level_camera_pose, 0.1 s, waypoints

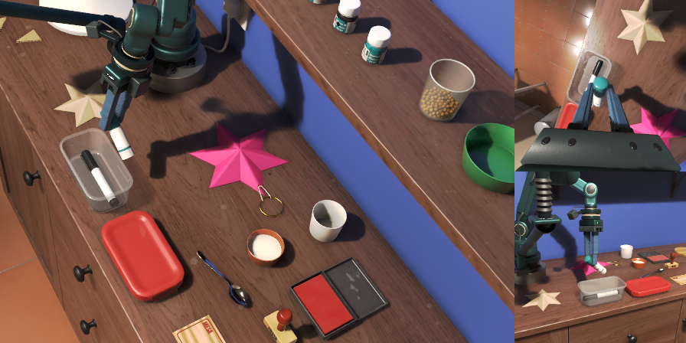R -127 1001 875, -23 97 -7, 62 20 76, 23. Camera 1932, 11 78 61, 99 -13 0
R468750469477597493562520576023

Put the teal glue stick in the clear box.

R465752467489598485573519566014
